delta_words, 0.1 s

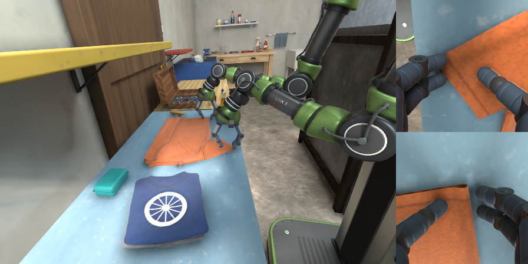R 26 369 965, 0 100 0, 100 0 -9, 30, tips 0 -24 146, 12 23 146, -12 23 147. L 92 368 654, 0 100 0, -100 0 9, 32, tips 0 25 146, 12 -24 147, -12 -24 146. Base. Camera 389, -3 43 90, 100 6 0

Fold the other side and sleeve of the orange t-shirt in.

R down 3 close 1t500500500i500500500m500500500 L down 5 close 1t500500500i500500501m500500500
